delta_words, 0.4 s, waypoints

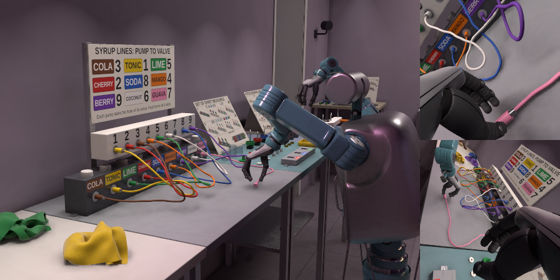R 451 233 2237, -15 98 -12, -87 -19 -45, 25, tips 15 27 124, 24 67 126, 7 67 125. L 179 483 1830, -4 99 -12, 98 2 -20, 25, tips 15 -27 124, 24 -67 125, 6 -67 125. Base. Camera 520, 0 18 98, 100 0 0

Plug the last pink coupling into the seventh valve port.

R up 1 close 1t500500500i500500500 L down 22 tipaway 0 open 1t500500500m500499500 B500500500
